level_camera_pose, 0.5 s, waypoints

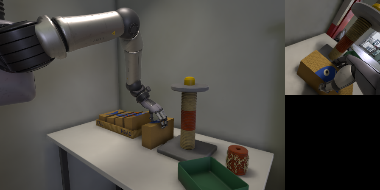R 67 257 752, 17 97 17, 72 0 -70, 63, tips 13 3 105, 17 79 106, 4 79 105, -11 80 102. Base. Camera 1090, 0 17 98, 100 1 0
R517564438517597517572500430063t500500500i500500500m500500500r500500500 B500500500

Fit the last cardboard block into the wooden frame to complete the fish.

R517564438517597517572500430068t500495499i500500499m500499500
